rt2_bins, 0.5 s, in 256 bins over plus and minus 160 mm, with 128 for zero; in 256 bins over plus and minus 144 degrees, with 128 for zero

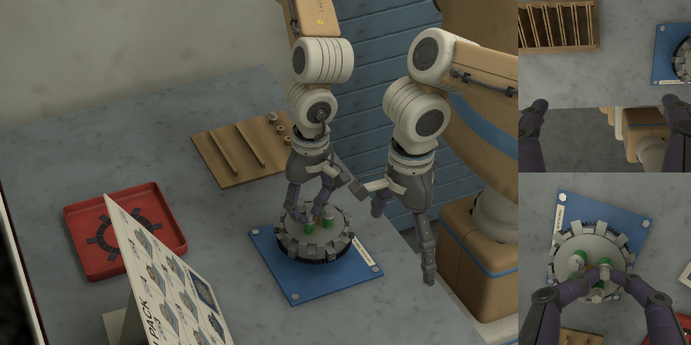R 382 -60 124, 0 0 -100, 97 24 0, 9, tips 0 -13 146, 0 13 147. L 347 172 249, 0 0 -100, 0 -100 0, 126, tips 0 75 146, 0 -74 147. Base. Camera 859 921 1128, -28 -71 -64, -92 39 -3

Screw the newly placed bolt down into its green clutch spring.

0 128 128 128 128 128 133 217 128 125 128 128 131 128 128 128 128 128 128 128 0 128 128 128 128 128 128 128 128 128
